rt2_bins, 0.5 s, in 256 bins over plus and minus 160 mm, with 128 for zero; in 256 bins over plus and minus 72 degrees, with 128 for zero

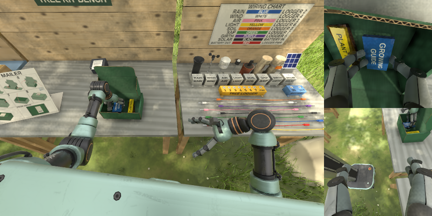R 337 -102 250, -6 74 -67, 100 8 -1, 126, tips 0 -74 146, 12 74 146, -12 73 147. L 580 371 51, 23 -1 -97, -17 98 -5, 50, tips 0 34 145, 12 -36 147, -12 -31 146. Base. Head 7 56. Camera 123 9 761, 55 7 -83, 12 -99 0

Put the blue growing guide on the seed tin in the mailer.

0 128 128 128 128 128 128 0 128 128 128 128 128 128 128 128 128 128 128 120 128 128 128 185 128 128 128 128 128 128 128 128 128 128 128 128 128 128
